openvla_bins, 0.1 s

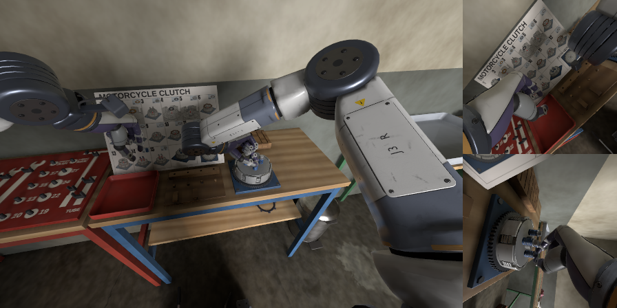R 78 23 543, 73 64 24, 37 -67 64, 3, tips 13 33 124, 16 57 125, 7 45 63, -10 43 56, -22 42 51. L -252 -6 424, 0 76 66, -9 65 -75, 11, tips 15 -28 124, 15 -66 126, 7 -43 74, -10 -40 66, -22 -39 59. Base. Camera 1306, 0 -76 -65

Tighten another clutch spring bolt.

128 128 128 128 128 128 27 128 125 128 127 131 128 128 128 129 128 127 130 128 127 129 128 128 128 128 128 128 31 128 128 128 128 128 128 128 128 128 128 128 128 128 128 128 128 128 128
